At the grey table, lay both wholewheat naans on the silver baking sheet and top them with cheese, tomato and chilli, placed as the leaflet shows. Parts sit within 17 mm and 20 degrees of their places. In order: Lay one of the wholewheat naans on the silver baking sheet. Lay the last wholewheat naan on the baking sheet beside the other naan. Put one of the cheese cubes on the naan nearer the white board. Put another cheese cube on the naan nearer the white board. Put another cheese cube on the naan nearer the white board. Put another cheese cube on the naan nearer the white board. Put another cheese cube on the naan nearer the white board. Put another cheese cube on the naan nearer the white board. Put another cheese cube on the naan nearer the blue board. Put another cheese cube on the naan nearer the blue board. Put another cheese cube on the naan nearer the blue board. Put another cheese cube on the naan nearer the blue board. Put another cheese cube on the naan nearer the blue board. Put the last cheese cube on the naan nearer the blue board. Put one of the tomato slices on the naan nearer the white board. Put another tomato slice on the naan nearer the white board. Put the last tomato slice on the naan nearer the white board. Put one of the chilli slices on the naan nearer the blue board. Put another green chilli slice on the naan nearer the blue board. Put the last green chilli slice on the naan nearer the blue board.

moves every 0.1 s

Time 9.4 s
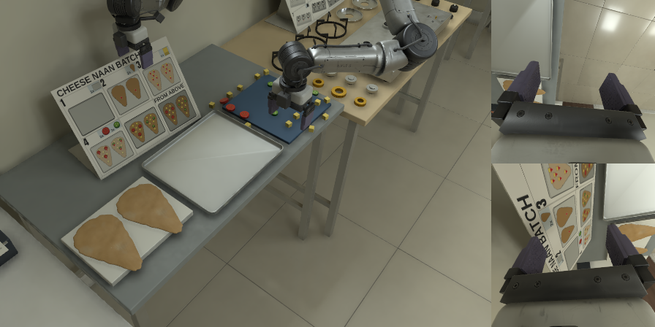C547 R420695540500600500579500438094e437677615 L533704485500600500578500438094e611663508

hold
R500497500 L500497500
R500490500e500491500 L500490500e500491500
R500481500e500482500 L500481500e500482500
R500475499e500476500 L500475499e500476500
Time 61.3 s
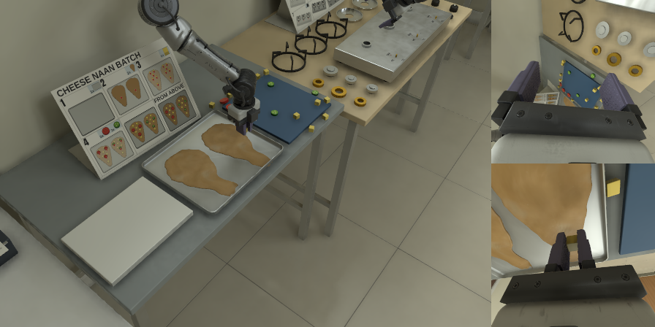C547 R498753524500600500570500571016e442649536 L615696618446571545554571454094e681640664

R439500469500496500500
R439501469500497500500
R439501470500497500500e486480499
R439500469500497501500e490482498
R440500469500496501500e493487499
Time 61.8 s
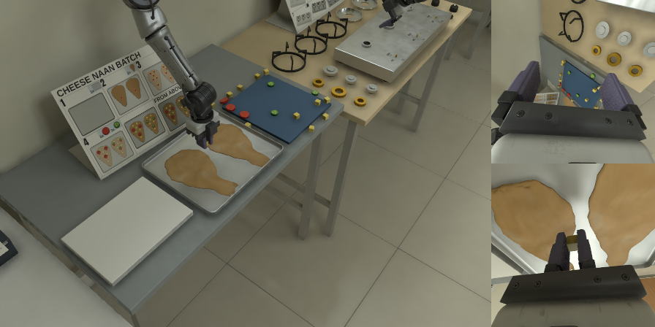C547 R470753510500600500566500575016e433638536 L615696618446571545554571454094e681640664

R443502472500496500500e496494500
R453509477499497500500
R467519484499498500500
R483525492
R494524497
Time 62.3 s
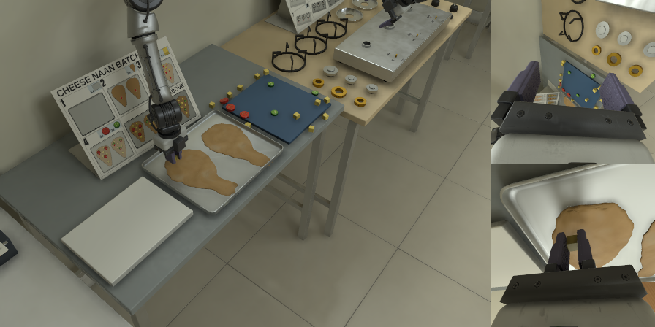C547 R446758498500600500563500578016e435642537 L615696618446571545554571454094e681640664

R499516499500500500510
R501508500500500500509
hold
hold
hold
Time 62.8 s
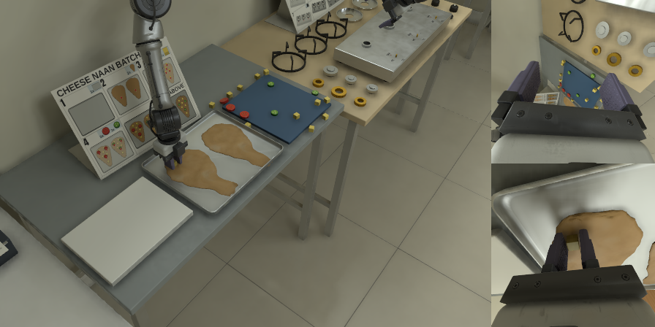C547 R446763497500600500563500578025e438646537 L615696618446571545554571454094e681640664

hold
hold
hold
R500490500
R501480501500499500504
R506471506500494500500
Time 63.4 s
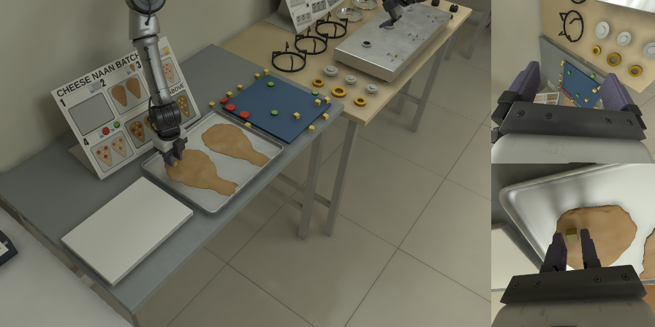C547 R446758497500600499562500579025e435642537 L615696618446571545554571454094e681640664

R516471514500488500500
R529480525501476500500
R537491535501466500500
R542498544500459500500
R540499549500457500500
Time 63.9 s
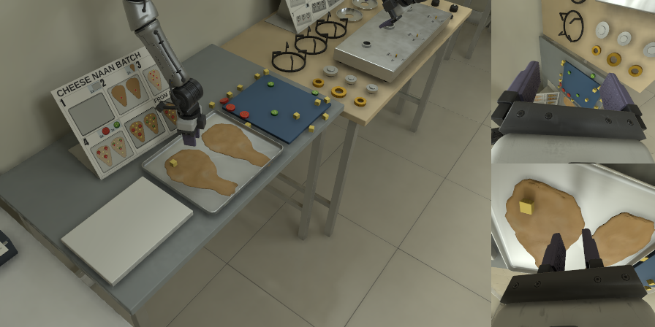C547 R462751514500600500513500599029e429634538 L615696618446571545554571454094e681640664

R535499554500457500500e500502501
R528499556500458500500
R519499560500460500500
R511499563501462500500
R504499564501465500500
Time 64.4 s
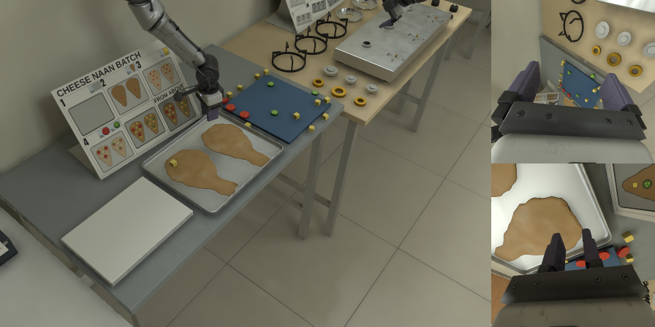C547 R473750541500600500450500587029e428636540 L615696618446571545554571454094e681640664

R500499563500467500500
R498499561500469500500
R498499556500472500500
R498499543500478500500
R498499528500485500500
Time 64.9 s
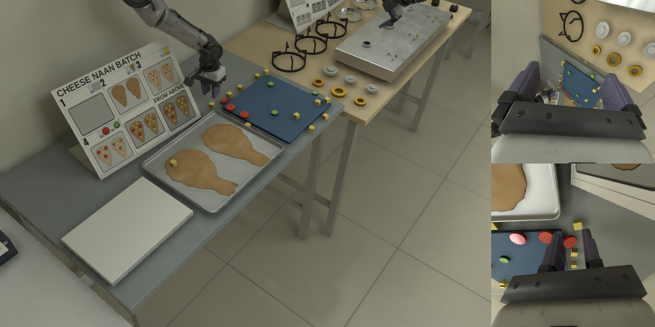C547 R472749571500600499412500548029e426640546 L615696618446571545554571454094e681640664

R499500513
R500500505501498500500
hold
hold
R500507500
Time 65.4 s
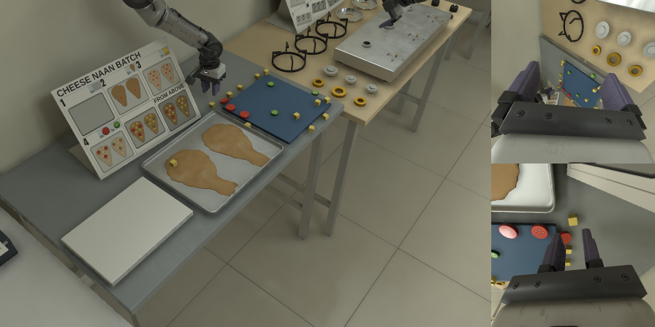C547 R472749573500600500410500545029e426641547 L615696618446571545554571454094e681640664

R500515501
R500523502500501500500
R500526501
R500525501500501500500e512516502
R500520500e511513501
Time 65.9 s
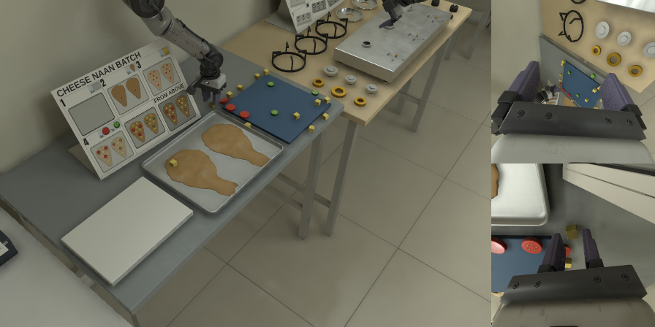C547 R472761574500600500411500546029e431648548 L615696618446571545554571454094e681640664

R500516500e508511501
R499514500e506509502
R500508500e504506502
R500503500e501502501
hold
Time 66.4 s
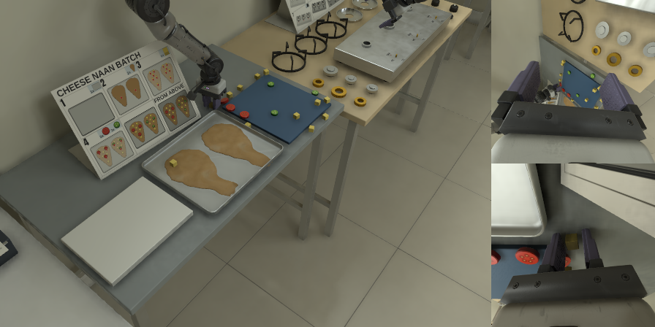C547 R472766574500600500411500546029e433652549 L615696618446571545554571454094e681640664

R500500500500500500483
R500499500
hold
hold
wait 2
R500499500
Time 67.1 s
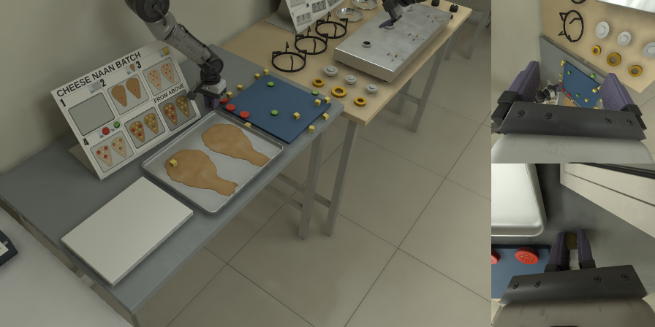C547 R472766574500600500411500546016e433652549 L615696618446571545554571454094e681640664

R500494500
R500488500
R500478500
R500471500
R500478499
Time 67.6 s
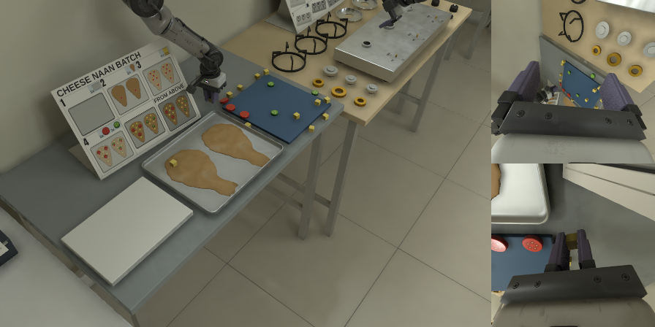C547 R472757574500600500411500546016e429646548 L615696618446571545554571454094e681640664

hold
R501500501
hold
R499500499
R501500489500501500500
